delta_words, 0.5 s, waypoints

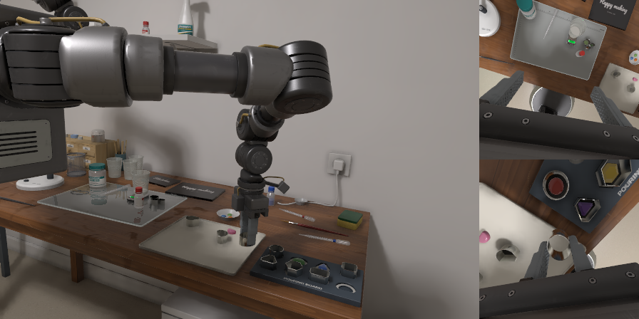R 43 376 767, 0 100 0, 40 0 -92, 33. L -467 49 1026, 7 97 25, 96 0 -28, 110. Base. Camera 1209, 1 22 97, 100 -6 0

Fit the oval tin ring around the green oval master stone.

R right 124 down 9 near 4 cw 42 close 3 L right 0 B500500500
